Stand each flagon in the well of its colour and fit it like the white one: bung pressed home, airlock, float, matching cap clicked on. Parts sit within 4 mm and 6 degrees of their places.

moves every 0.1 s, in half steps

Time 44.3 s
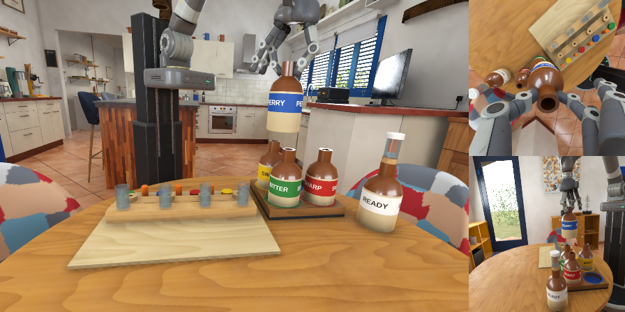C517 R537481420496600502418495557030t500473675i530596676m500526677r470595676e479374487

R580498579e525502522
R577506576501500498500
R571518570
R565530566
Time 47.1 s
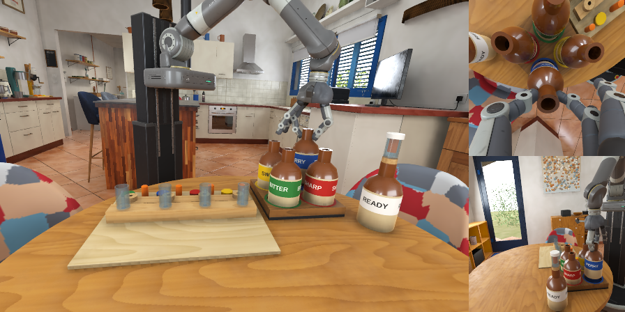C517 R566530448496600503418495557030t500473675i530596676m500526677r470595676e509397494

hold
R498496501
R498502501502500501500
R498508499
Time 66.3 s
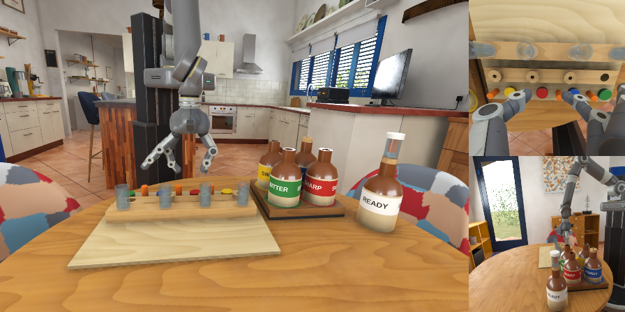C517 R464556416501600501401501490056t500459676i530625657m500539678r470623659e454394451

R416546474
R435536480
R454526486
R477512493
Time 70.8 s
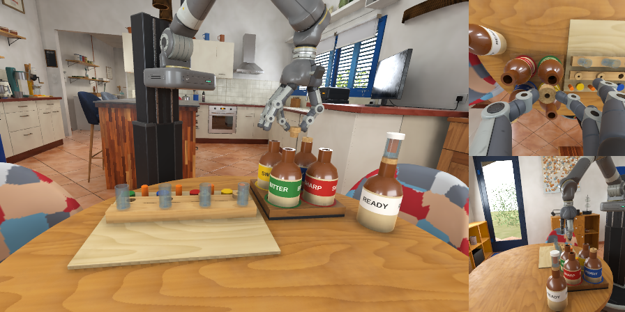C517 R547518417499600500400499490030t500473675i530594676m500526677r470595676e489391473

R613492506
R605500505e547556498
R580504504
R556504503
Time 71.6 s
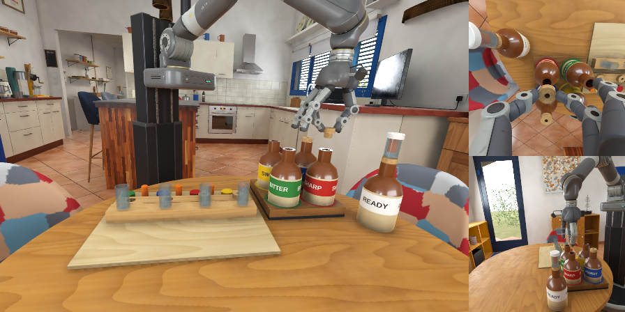C517 R570518418500600500401500490030t500473675i530594676m500526677r470595676e502405473

hold
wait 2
R500518500
R500536500
R500540500499500502500
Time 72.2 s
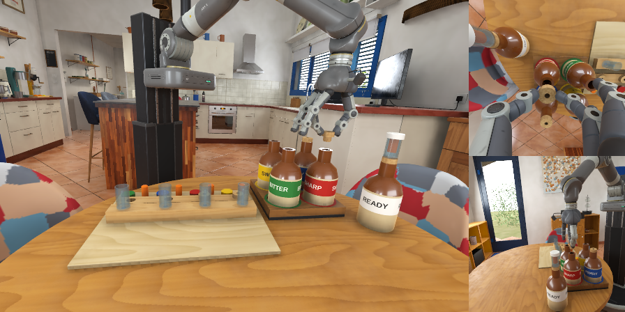C517 R570523418500600500400500490030t500473675i530594676m500526677r470595676e502407473

R501532498
R500528500
R500522500
R500516500
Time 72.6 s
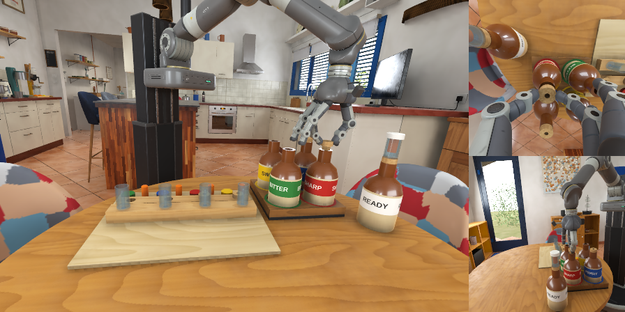C517 R570529418499600500401499490030t500473675i530594676m500526677r470595676e504411472

R500512500
R499512502
hold
hold
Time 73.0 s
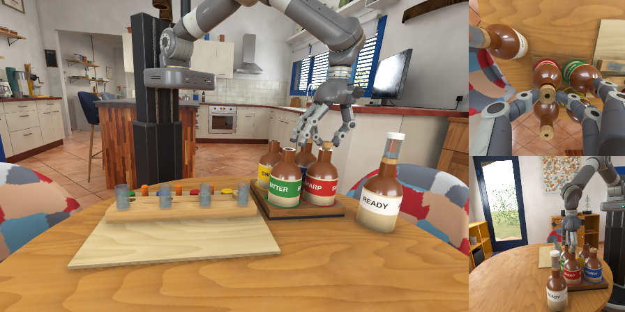C517 R570529418499600500401499490029t500474675i530594676m500526677r470595676e504411472

Rt500515495m500476491
Rt500505499m500491498
Rt500499500m500501500
Rt500498500m500501500
Rt500496500m500503500
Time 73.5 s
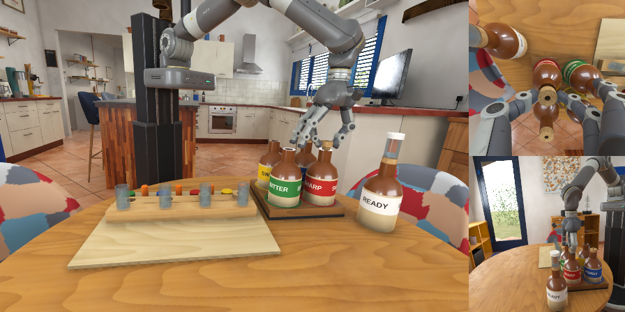C517 R570531418499600500401499490033t500472675i530594676m500528677r470595676e504412472

Rt500495500m500504500
Rt500494500i500513493m500504500r500514492
Ri500522488r500517491
Rt500497501r500517490
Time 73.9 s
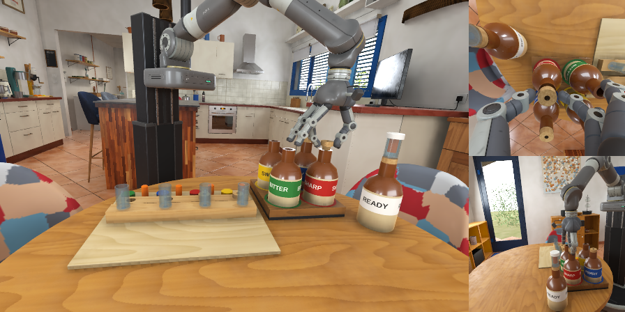C517 R570531418499600500401499490042t500467675i530610668m500532677r470609669e504412472

Ri500513492m500501501r500516489
Ri500511492r500512490
Rt500499500r500509492
Ri500505495r500504496
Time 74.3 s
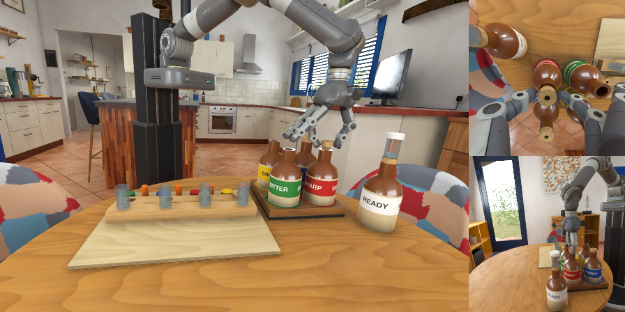C517 R570530418499600500401499490045t500465676i530623658m500533678r470619662e504412472

Ri500502498r500503497
Ri500502498r500503497
R500496500t500504500i500503497m500495500r500506495
R498482499t500505500m500494500
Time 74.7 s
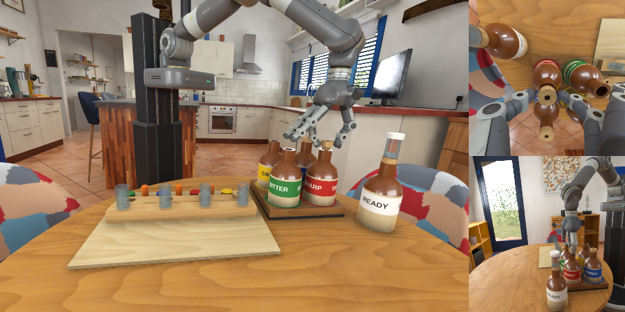C517 R570530418499600500401499490041t500466676i530621660m500530678r470620661e504412472

R498466499501500498500t500505500i500503497m500494500
R496468499500500494500t500505500m500494500r500503497
R494480500500500492500t500505500m500494500
R496492501502500492500t500505500m500494500
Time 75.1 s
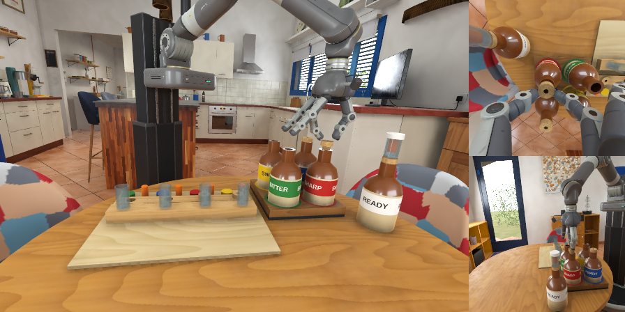C517 R570524418504600500401504490028t500472676i530621661m500523678r470622659e501406472

R496496499502500494500t500505500m500494500
R496500499501500496500t500505500m500494500
Rt500505500m500494500
Rt500505500m500494500
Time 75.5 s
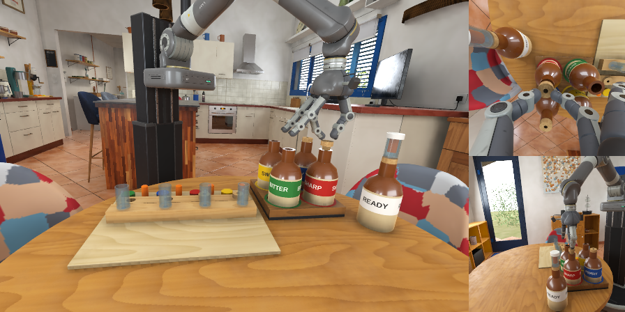C517 R569524418506600501401506490016t500478676i530621661m500516678r470621660e499405471

Rt500505500m500494500
Rt500505500m500494500
Rt500505500m500494499
R500502500t500505500m500495499
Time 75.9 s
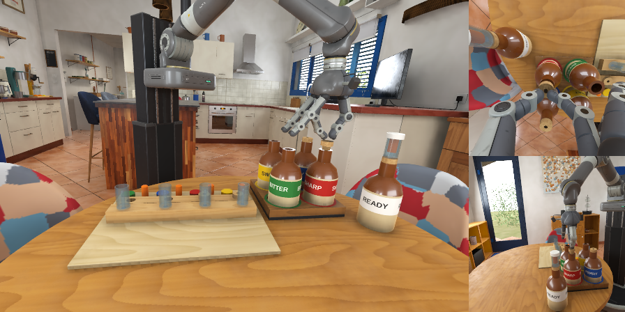C517 R569524418506600501401506490003t500483676i530621661m500509678r470621660e499405471

Rt500505500
R500504500t500505500m500498500
R500504500t500505500
R500504500t500503500m500499500
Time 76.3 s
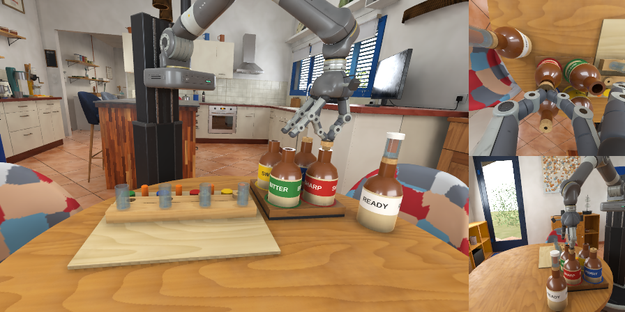C517 R569525418506600501401506490000t500488676i530621661m500508678r470621660e499405471

R500504500t500507497i500503498m500488495r500502498
R500508500t500503499i500497503m500494498r500496503
R500510500r500496503
R499514502t500507497m500489495
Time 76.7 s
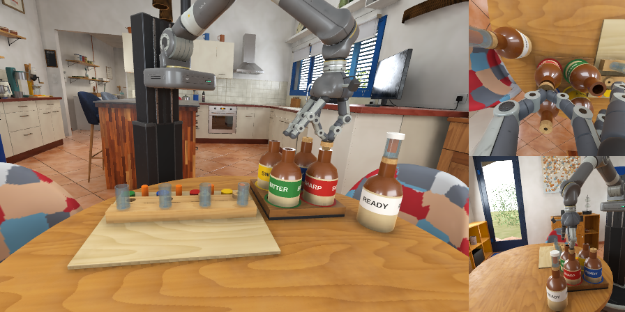C517 R569525418506600501401506490000t500488676i530619662m500507678r470614666e500405471

R498520501t500517492i500497503m500474486r500501499
R498528501t500526485i500495504m500461475r500501499
R498534501t500527485i500494505m500461474r500499501
R496536501i500494504r500498501
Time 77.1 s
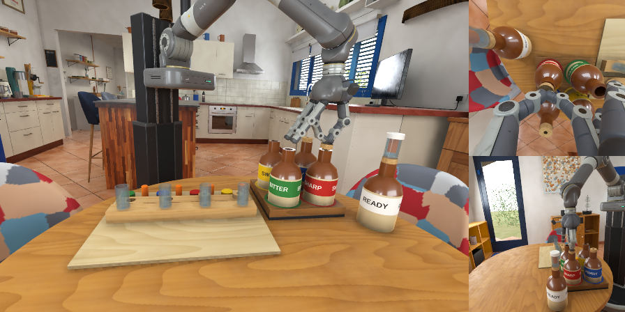C517 R569527418507600500401507490000t500489675i530613667m500505676r470610669e500407471

R496542501i500495503m500462475r500498501
R496542501i500496503
Ri500494504r500495503
Rt500525486r500494504
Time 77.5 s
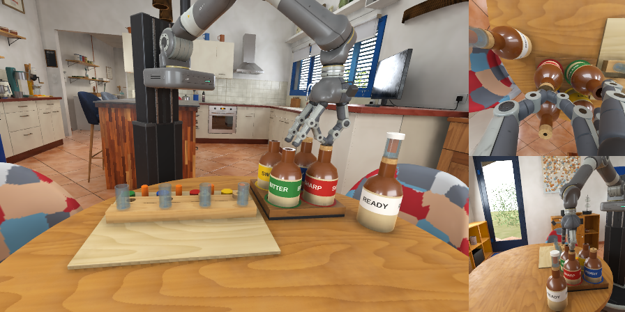C517 R569529418508600500401508490000t500490675i530606671m500506676r470607671e500407470

Ri500499501r500494503
R498530501t500524487i500501499m500462476
R496510501t500512493i500506496m500477486r500504497
R491486501t500488500i500509493m500508499r500515490e491484503
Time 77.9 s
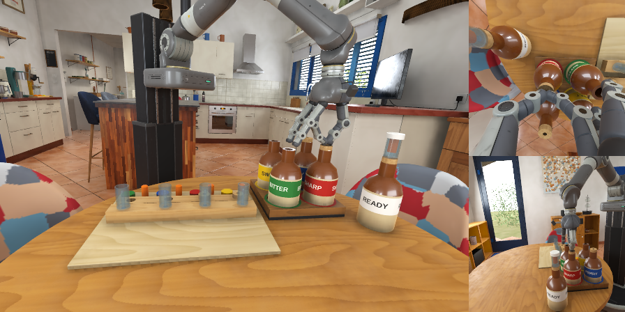C517 R569528418507600501401507490000t500488675i530608670m500505676r470605672e500407470

R464466501t500472501i500512492m500531501r500520486e474460503
R432454498t500472501i500512491m500533502e456438505
R403466497499500502500i500511491r500510492e447434502
R389486495
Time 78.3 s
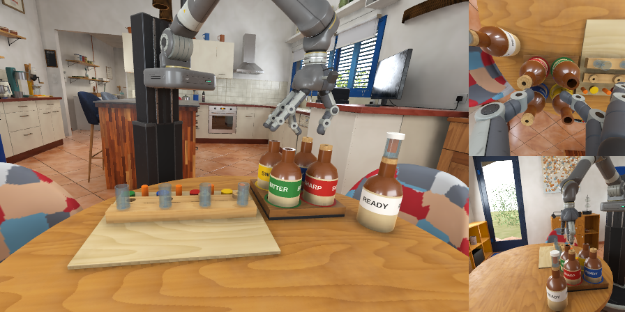C517 R555521418506600500401506490049t500463676i530622660m500535678r470622659e491395471

R384500496501500502500
R382508497501500504500t500498500i500504496
R384522498
R388536497
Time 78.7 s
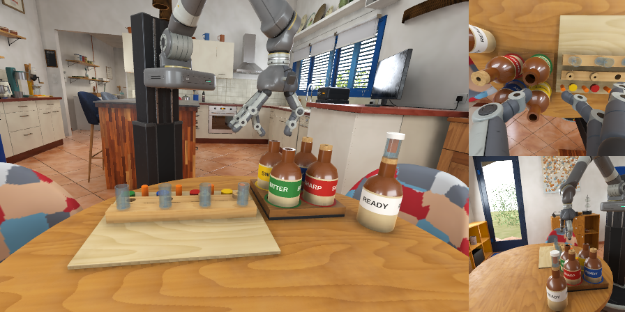C517 R526524417505600500401505490056t500459676i530621660m500539678r470624657e479386470

R395548495501500504500i500503497
R399558496
R404566498499500504500e469518465
R408572499499500504500
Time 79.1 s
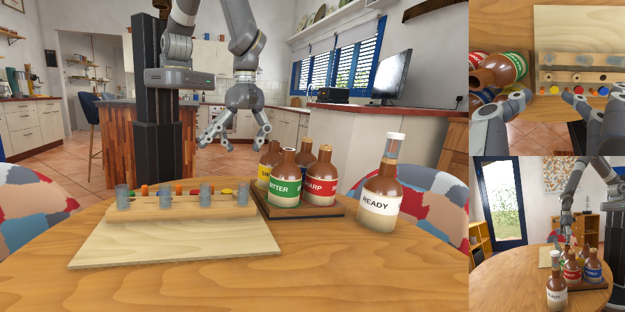C517 R503538416502600500401502490056t500459676i530620661m500539678r470624657e471387464

R411578498i500503497
R417582497499502502500
R421580497
R428574497499500502500i500503497
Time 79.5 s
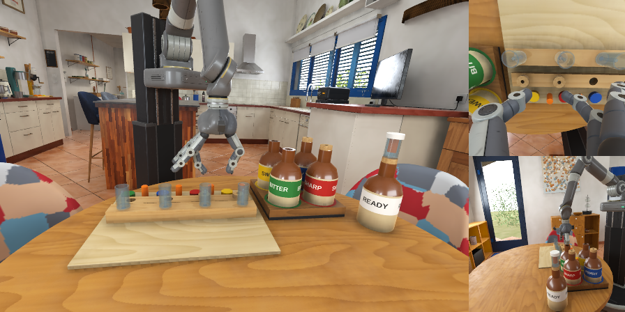C517 R485556415501600500400501490056t500459676i530619662m500539678r470624657e466396454

R446556500
R462538501499500502500i500503497
R481520500i500507494
Ri500507494
